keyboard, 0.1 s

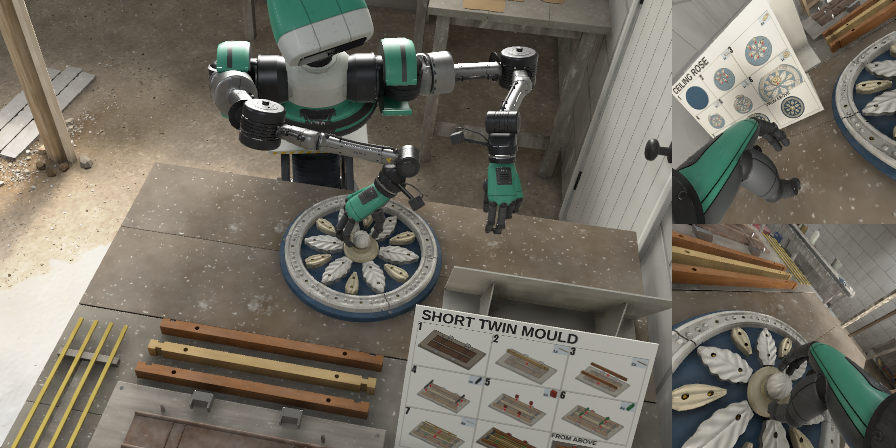R 75 1242 1109, 0 100 0, -95 0 -30, 48, tips 15 15 124, 24 78 125, 6 79 125, -10 41 64, -22 40 58. L 367 1197 1131, -1 100 0, -5 -1 100, 49, tips 15 -14 125, 24 -79 125, 6 -79 125, -10 -40 66, -21 -40 59. Base. Camera 1309, 1 73 68, 100 -1 0

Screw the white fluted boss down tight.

R> q11
